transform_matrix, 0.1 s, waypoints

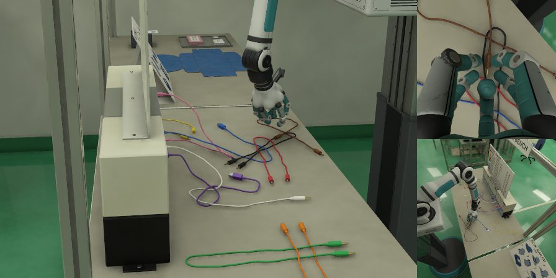R 391 91 67, -33 -34 -88, 7 92 -38, 28, tips 0 -25 147, 23 -7 147, 12 16 147, 13 -17 93, -19 -6 147. Base. Camera 843 1965 716, -12 -93 -35, -99 12 0
matrix: -0.942 0.073 -0.329 0.391 0.190 0.921 -0.340 0.091 0.278 -0.382 -0.881 0.067; gripper: 0.028; thumb: 0.000 -0.025 0.147; index: 0.023 -0.007 0.147; middle: 0.012 0.016 0.147; ring: 0.013 -0.017 0.093; little: -0.019 -0.006 0.147
base: 0.000 0.000 0.000

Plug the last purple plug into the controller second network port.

matrix: -0.922 0.148 -0.358 0.376 0.268 0.911 -0.314 0.081 0.279 -0.385 -0.880 0.040; middle: 0.012 0.016 0.146; ring: 0.013 -0.017 0.094
